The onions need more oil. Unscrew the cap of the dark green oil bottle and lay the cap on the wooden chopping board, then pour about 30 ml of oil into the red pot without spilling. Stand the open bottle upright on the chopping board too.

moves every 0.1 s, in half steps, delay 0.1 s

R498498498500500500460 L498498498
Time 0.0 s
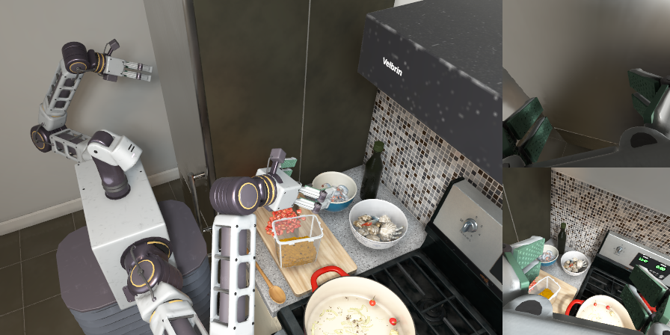C542 R529664422571542557562501422112e479713321 L401680577568554550570475433112e307733560

R500500504500500500460
R508504513500500500460
R520514530498498502460
R530522547496496502500
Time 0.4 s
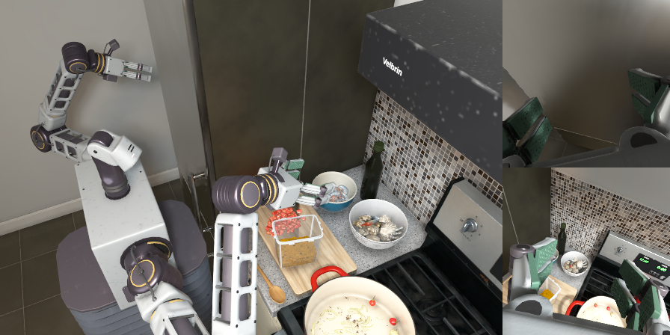C542 R531665424571542557562501422078e480713322 L401680577568554550570475433112e307733560

R540528562496496502500 L498498500
R549534573496496502500
R552536578497496504500
R552538580497496504500
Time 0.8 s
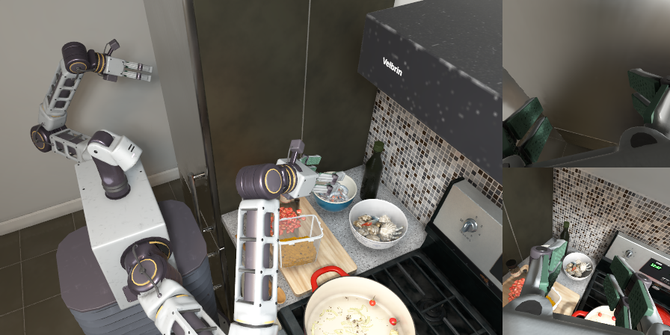C542 R541673438567546558565500424065e489711328 L401681577568554550570475433112e307733560

R552538578496496502500e548490551
R552538578496496502500e544488551
R552536576496496502500e545494555
R554536576496496502500
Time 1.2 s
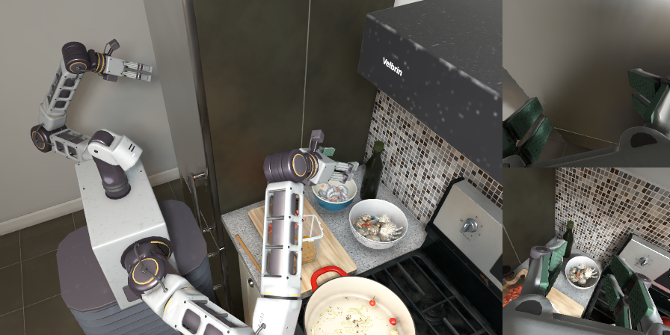C542 R553681456564551558567500426065e500708339 L401680577568554550570475433112e307733560

R554536578496496502500
R554536578496496502500
R552536578496496502500
R552538578497496504500
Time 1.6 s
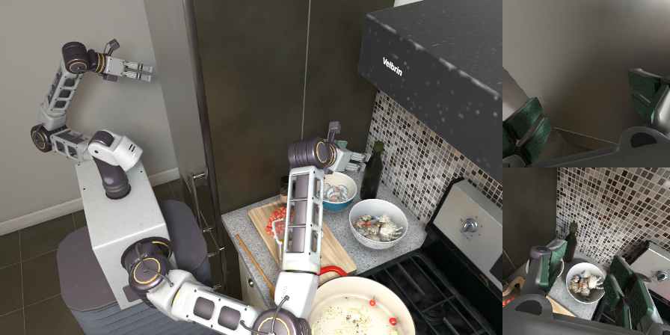C542 R566690473560555558570499428065e510708353 L401681577568554550570475433112e307733560

R550536579497496504500
R548538579496496502500e527498573
R546538579496496502500e523498576
R546538579497496504500e522502584
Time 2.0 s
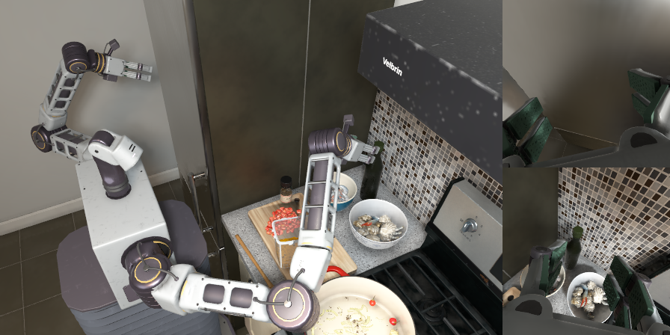C542 R577699491556559558572500431065e517709370 L401681577568554550570475433112e307733560

R548540581497494504500e519504588
R548540579496494502500
R543538569496496502500
R537534560498498502500
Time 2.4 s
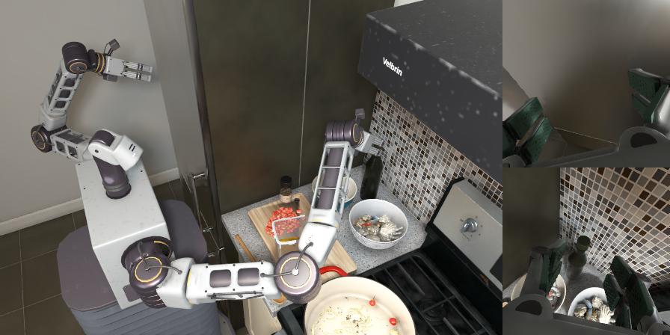C542 R588709509551563558575500434065e521709388 L401681577568554550570475433112e307733560

R529526543500498500500
R519518524
R511508509
hold
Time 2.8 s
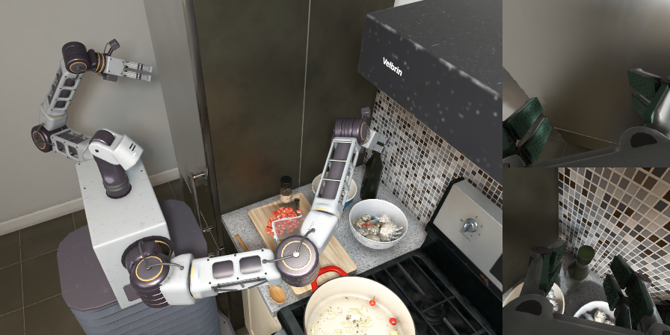C542 R594715518550564558576500435065e521711400 L401681577568554550570474433112e307733560

hold
hold
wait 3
R497494494
R497492492
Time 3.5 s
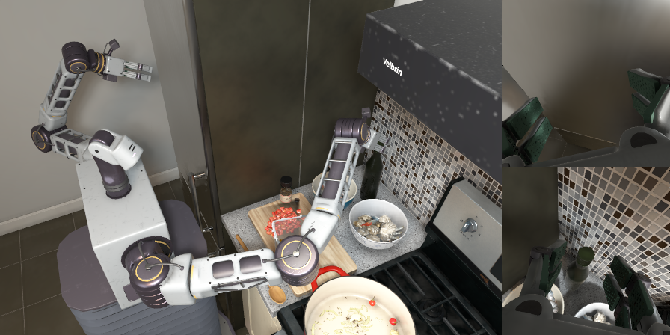C542 R594715519550564558576500435065e521711400 L401681577568554550570474433112e307733560

hold
hold
hold
R502504502
R507510507
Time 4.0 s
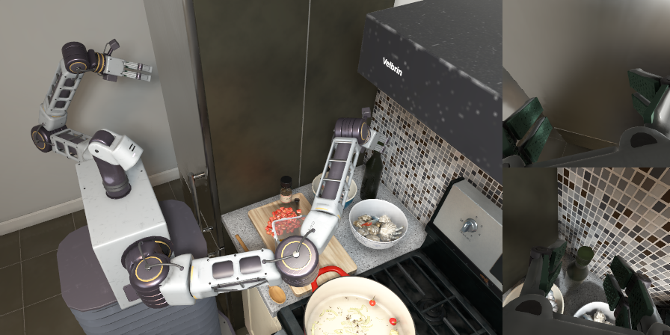C542 R594715518550564558576500435065e521711400 L401681577568554550570474433112e307733560

R512518513
R516526518
R519534526
R522538530
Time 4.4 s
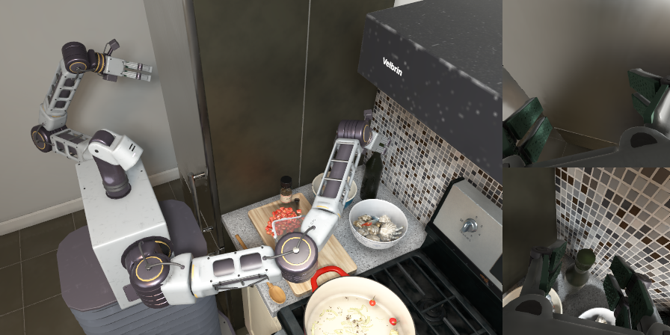C542 R597720522550564558576500435065e521712404 L401681577568554550570474433112e307733560

R521538526
R519530520
R512520513
R507510507
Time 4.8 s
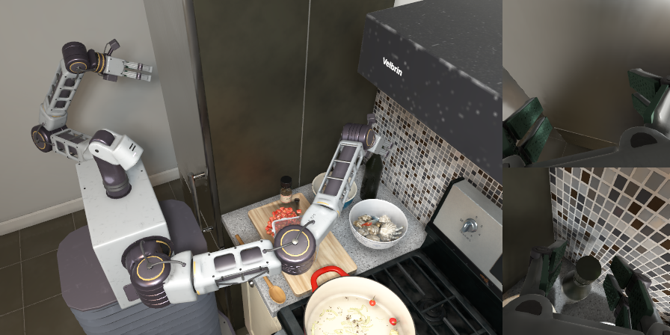C542 R602728528550564558576500435065e521715412 L401681577568554550570474433112e307733560

R502504502
R500498498
hold
R498496496500500500460
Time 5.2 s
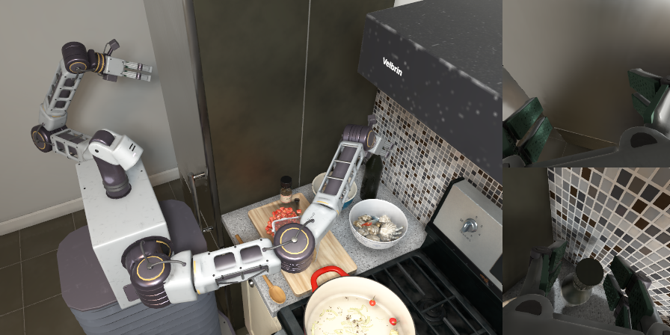C542 R603730529550564558576500434065e520716414 L401681577568554550570474433112e307733560

R498496496500500500460
R498496498500500500460
R498496498500500500460
R498496496500500500469
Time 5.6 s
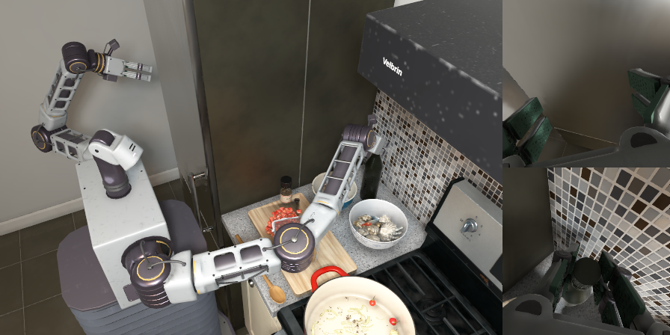C542 R603730529550564558576500434030e520716414 L401681577568554550570474433112e307733560

hold
hold
hold
R498488496
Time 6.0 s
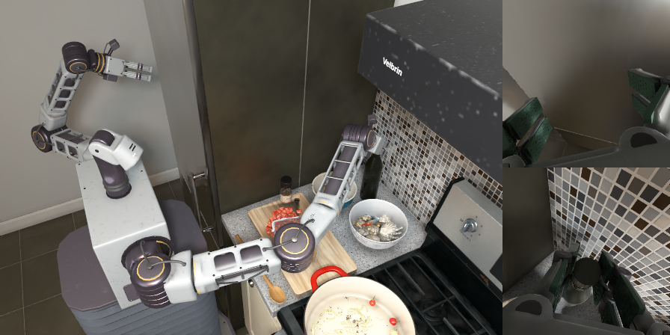C542 R603730529550564558576500434030e520716414 L401681577568554550570474433112e307733560

R498476496
R497452492
R494430487
R492408481
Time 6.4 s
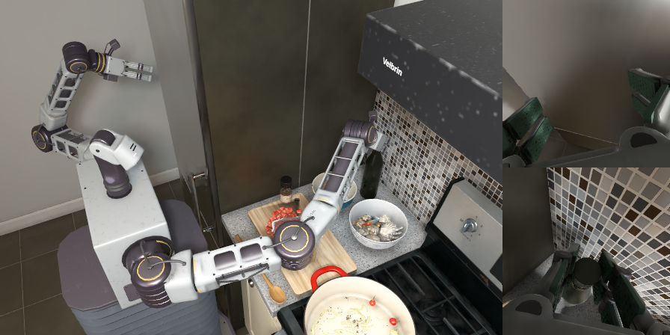C542 R603724529550565558576500435030e520714414 L401681577568554550570474433112e307733560

R489396477
R479396474502498500500
R467406474502496500500
R448418470502494502500
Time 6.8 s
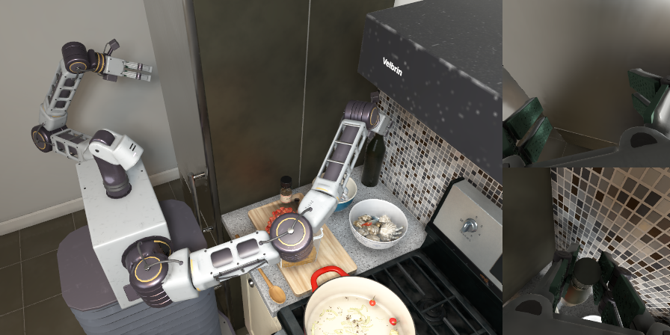C542 R600704525549564559576500435030e519705414 L401681577568554550570474433112e307733560

R430426470502492504500
R418436468502490504500
R410440469502488504500
R408442469504488503500
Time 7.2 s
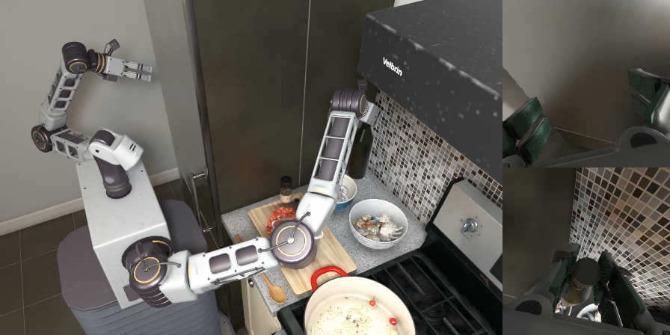C542 R584690519545564563580502440030e519701405 L401681577568554550570474433112e307733560

R408442469504488503500
R408442469503488506500
R408442469503488506500
R406442469504488503500
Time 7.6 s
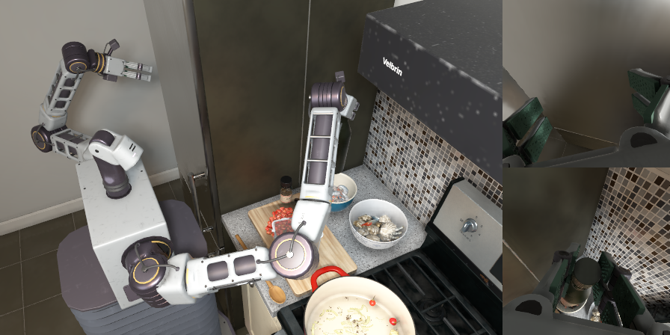C542 R564678513538563568585506447030e519698395 L401681577568554550570474433112e307733560

R405442467504488503500 L499496494500500500486
R407442467503488506500 L502492484500504500500
R408440469503488506500e490476481 L505486471498508500500
R408442469504488503500 L510476452496516502500
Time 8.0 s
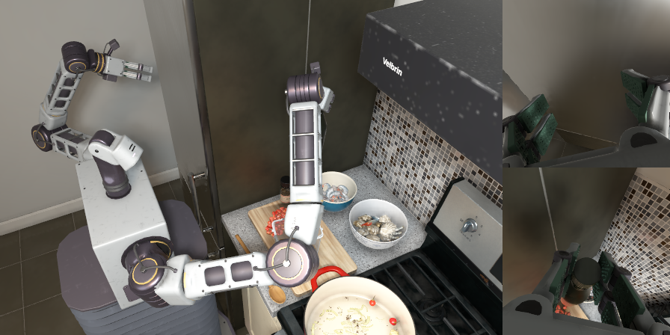C542 R544666507530563572589509455030e517695389 L402680575569554548568474432098e307733560

R408442469504488503500 L518468433497522504500
R414448470505488505500 L523462423497526504500
R418452474505488505500 L524460416495528505500
R431460476502490504500 L521464425494526503500
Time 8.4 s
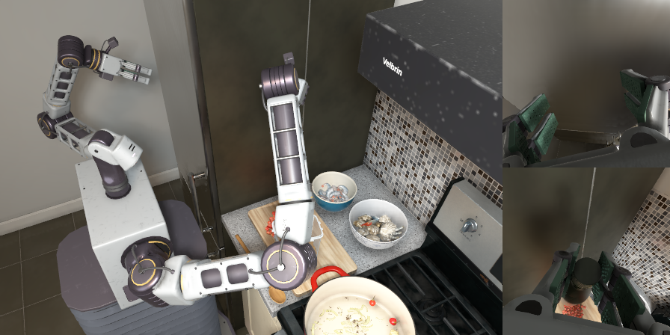C542 R525655501522561576592512463030e515690385 L405673561574557535557474422098e313724569

R443468481502492504500 L517472438496520502500e550458550
R450472484502492504500 L514476446496518502500e537466536
R452474486504492503500 L514478450496518502500e506462499
R447474482504492502500 L513476444498518502500e481462476
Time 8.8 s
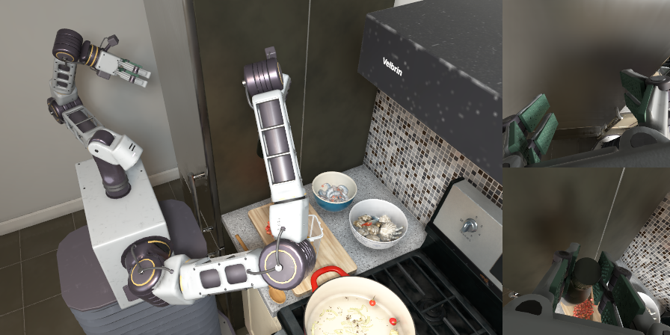C542 R513650498516560578594515469030e514687384 L409668549577560522546473415098e322714578

R435468478504492503500 L516474430502520500500e480456470
R426464475504490503500 L518476419506522499500
R416462474505488505500 L521480411510524501500
R408456473505486505500 L526486400516526500500
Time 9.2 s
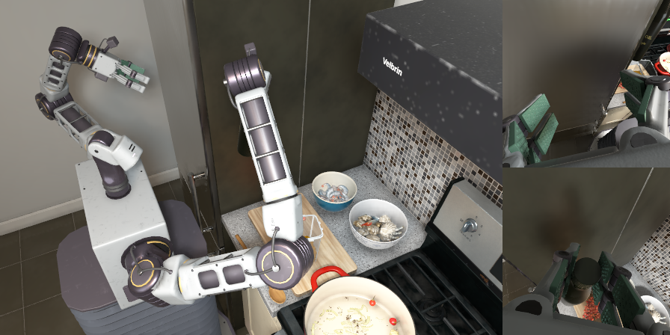C542 R498644494510558581596517476030e513685384 L413664534578561512533476409098e318705572

R402454472505484505500 L529492394522528497500
R402454470505484505500 L529494390524528495500
R400454470505486505500 L527494388526528495500
R402456472507486505500 L527496390526526497500
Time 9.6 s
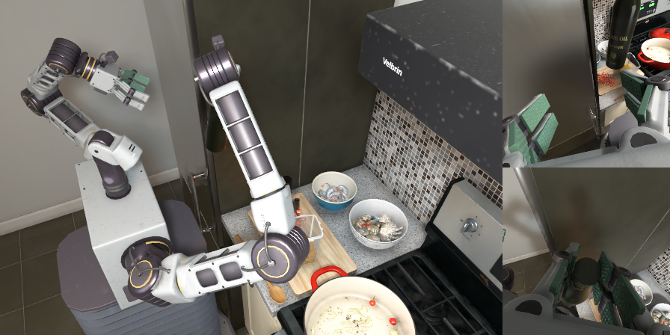C542 R477635489498556583597521488030e510680385 L419662511581558507515491402098e314692561

R408458473507486505500 L526496398524524497500
R420462475505486505500 L523496411520522496500
R442470483502490504500 L518498433514518496500
R461480491502494502500 L511498456510514499500
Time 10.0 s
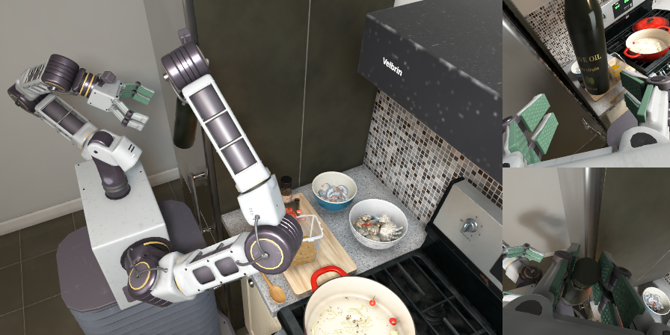C542 R458627483489554584597524498030e507674388 L424662491583556504499508400098e313681550

R479488494502496502500 L505498477
R492492497
hold
hold
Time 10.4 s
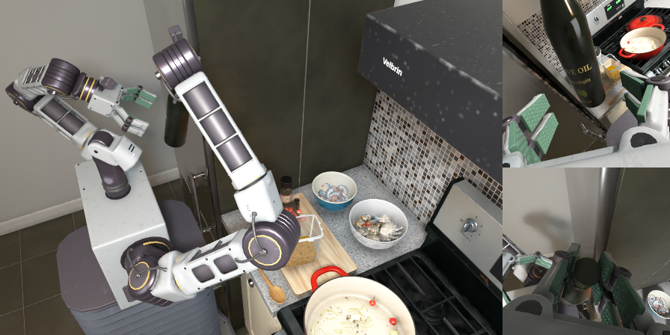C542 R455626483486553584597524500030e506672389 L425662487583556502495511401098e314677547

hold
R498496496
L498496496
R496498498 L495496495
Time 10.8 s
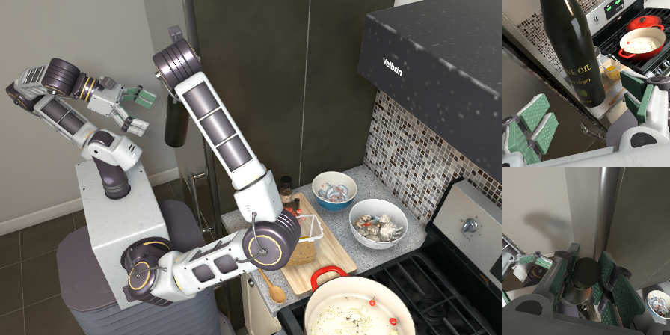C542 R455626483486553584597524500030e506672389 L425662487583555501495511401098e314678547

L496496497
R498496496502500502500
hold
hold
